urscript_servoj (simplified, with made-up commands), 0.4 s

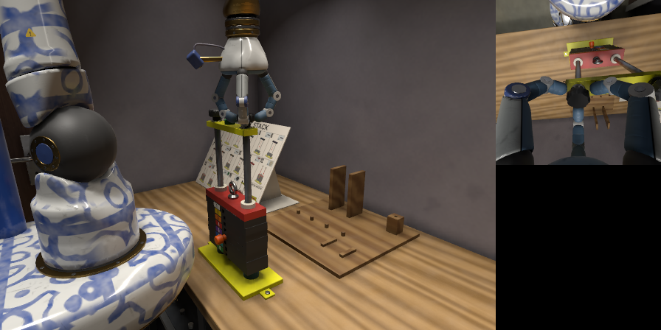R joints 48 -16 38 123 10 70 -69, 344 -14 341, 1 0 -100, 59 81 1, 38, tips 0 -27 133, 24 14 133, -24 14 133. Torso joints 577. Base. Camera 31 -518 431, 51 81 -28, 84 -54 -3
servoj([0.8457, -0.2706, 0.6576, 2.1431, 0.1818, 1.2148, -1.2075])
rq_move(186)
set_thumb([0.000, -0.027, 0.133])
set_index([0.024, 0.014, 0.133])
set_middle([-0.024, 0.014, 0.133])
set_torso([0.577])
set_base([0.000, 0.000, 0.0000])

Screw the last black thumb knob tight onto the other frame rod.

servoj([0.8545, -0.2725, 0.6647, 2.1425, 0.1841, 1.2158, -1.1615])
rq_move(205)
set_thumb([0.000, -0.022, 0.133])
set_index([0.019, 0.011, 0.133])
set_middle([-0.020, 0.012, 0.133])
set_base([0.000, 0.000, 0.0001])
